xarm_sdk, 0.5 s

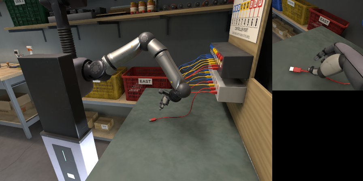R 129 -466 97, -6 50 -87, 97 22 6, 10, tips 12 23 104, 13 55 105, 5 37 62, -8 34 55. Base. Camera -621 -619 521, 86 33 -39, 33 -94 -7
arm.set_servo_cartesian([129.5, -465.7, 96.8, 176.4, -29.9, 104.4])
arm.set_gripper_position(107)
arm.move_thumb(12.4, 23.3, 104.5)
arm.move_index(12.9, 55.4, 105.3)
arm.move_middle(5.3, 36.8, 62.3)
arm.move_ring(-8.2, 33.7, 55.4)
base.move(0.0, 0.0, 0.0)

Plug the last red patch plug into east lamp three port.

arm.set_servo_cartesian([121.2, -462.0, 71.2, 172.8, -22.2, 126.5])
arm.set_gripper_position(109)
arm.move_thumb(12.4, 23.5, 104.4)
arm.move_index(12.8, 54.7, 105.4)
arm.move_middle(5.3, 36.9, 62.5)
arm.move_ring(-8.3, 33.7, 55.5)
